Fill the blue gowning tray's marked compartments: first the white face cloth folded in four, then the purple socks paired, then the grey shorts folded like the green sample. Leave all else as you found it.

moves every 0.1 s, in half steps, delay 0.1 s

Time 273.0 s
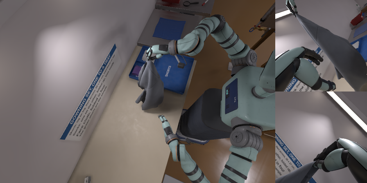C566 R503633355448585509416447514000t514532605i518541605m503537605e592632403 L521700288481587546534550420057t513496605i518426605m504426605e581693196

hold
hold
hold
hold
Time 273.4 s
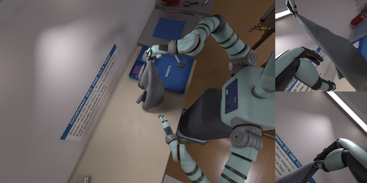C566 R503633355448585509416447514000t514532605i518541605m503537605e592632403 L521700288481587546534550420057t513496605i518426605m504426605e581693196

hold
hold
hold
hold
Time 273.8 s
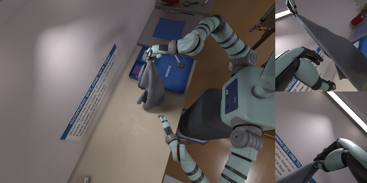C566 R503633355448585509416447514000t514532605i518541605m503537605e592632403 L521700288481587546534550420057t513496605i518426605m504426605e581693196

hold
hold
hold
hold
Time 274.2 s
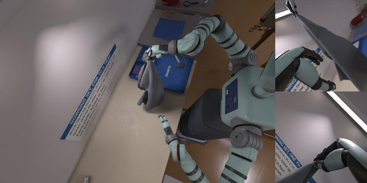C566 R503633355448585509416447514000t514532605i518541605m503537605e592632403 L521700288481587546534550420057t513496605i518426605m504426605e581693196

hold
hold
hold
hold
